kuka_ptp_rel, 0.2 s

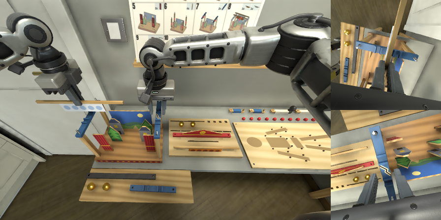R joints 95 17 -100 91 -85 81 82, 439 -19 245, 0 0 -100, 14 99 0, 34. L joints 80 48 -70 96 85 -103 128, 470 243 296, 0 -1 -100, 99 -13 0, 7. Torso joints 479. Base. Head -7 47. Camera 119 -10 592, 68 -8 -73, -12 -99 0

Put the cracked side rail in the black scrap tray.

R: PTP_REL {A1 -1.32, A2 -0.06, A3 -0.83, A4 -0.13, A5 -1.26, A6 -1.18, A7 0.07}
L: GRIP(0.0)
